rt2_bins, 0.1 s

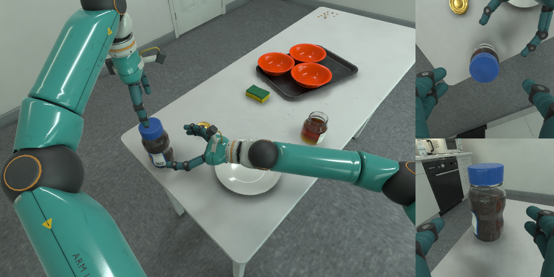R 570 307 108, 31 93 -21, 95 -31 0, 112, tips 0 -65 145, 12 64 146, -12 64 146. L 603 380 241, 0 1 -100, -97 -25 0, 104, tips 0 61 145, 12 -60 147, -12 -60 147. Camera 178 176 611, 64 8 -77, 3 -100 -9

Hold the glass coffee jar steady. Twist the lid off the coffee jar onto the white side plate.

0 128 128 128 128 128 128 28 128 128 128 128 128 128 128 128 128 128 128 128 128 128 128 45 128 128 128 128 128 128 128 128 128
